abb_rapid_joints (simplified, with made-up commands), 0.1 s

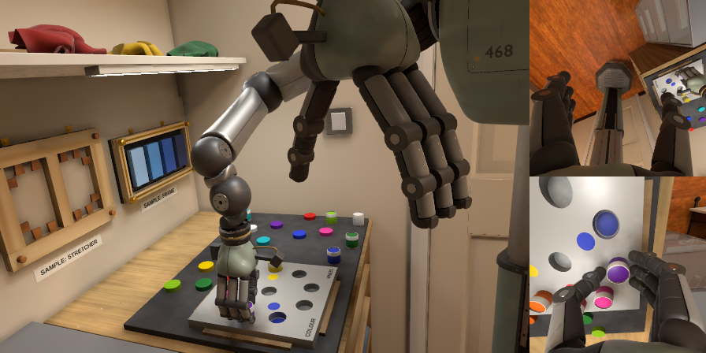R joints 42 66 -67 103 -72 -22 88, 408 -381 918, 0 1 -100, 85 53 0, 35, tips 0 -27 145, 23 24 147, 0 26 147, -23 24 147. L joints 125 6 -110 96 -70 33 -90, 485 -24 1264, 0 0 -100, 0 -100 0, 126, tips 0 76 145, 23 -74 147, 0 -74 147, -23 -74 147. Torso joints 921. Base. Camera 724 174 1357, -56 -79 -27, -80 60 -9
T_ROB_R: MoveAbsJ [41.5,66.0,-66.9,103.1,-71.6,-22.0,87.6], v10, fine, tool0;
T_ROB_R: g_MoveTo 34.6;
T_ROB_R: Set_thumb [0.0,-26.6,145.0];
T_ROB_R: Set_index [23.0,24.1,146.6];
T_ROB_R: Set_middle [0.0,25.8,147.3];
T_ROB_R: Set_ring [-23.0,24.1,146.6];
T_ROB_L: MoveAbsJ [124.8,6.0,-109.6,96.5,-70.5,32.6,-89.9], v10, fine, tool0;
T_ROB_L: g_MoveTo 126.1;
T_ROB_L: Set_thumb [0.0,75.7,144.9];
T_ROB_L: Set_index [23.0,-74.0,146.6];
T_ROB_L: Set_middle [0.0,-74.0,146.6];
T_ROB_L: Set_ring [-23.0,-74.0,146.6];
Set_torso [920.8];
Set_base [0.0,0.0,0.0];

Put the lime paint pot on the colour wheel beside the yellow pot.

T_ROB_R: MoveAbsJ [42.0,66.4,-66.5,103.9,-72.5,-21.7,88.3], v40, fine, tool0;
T_ROB_R: g_MoveTo 50.3;
T_ROB_R: Set_thumb [0.0,-35.6,145.0];
T_ROB_R: Set_index [23.0,34.0,146.6];
T_ROB_R: Set_middle [0.0,34.8,146.3];
T_ROB_R: Set_ring [-23.0,34.1,146.6];
